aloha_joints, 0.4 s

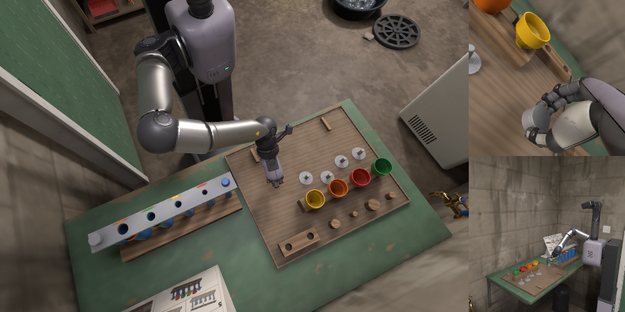R joints 108 22 56 115 -124 -70 116, 471 0 88, 0 0 -100, 98 -21 0, 23, tips 13 20 104, 20 57 105, 5 55 105, -8 34 50. Torso joints 813. Base. Camera 616 -201 869, -33 15 -93, 49 87 -3
[1.891, 0.376, 0.974, 2.009, -2.159, -1.230, 2.031, 0.29, 0.013, 0.020, 0.104, 0.020, 0.057, 0.105, 0.005, 0.055, 0.105, -0.008, 0.034, 0.050, 0.813, 0.000, 0.000, 0.000]

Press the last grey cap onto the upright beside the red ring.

[2.158, 0.646, 1.047, 2.182, -1.941, -1.243, 1.743, 0.10, 0.014, 0.040, 0.099, 0.019, 0.047, 0.103, 0.005, 0.045, 0.101, -0.008, 0.034, 0.049, 0.813, 0.000, 0.000, 0.000]
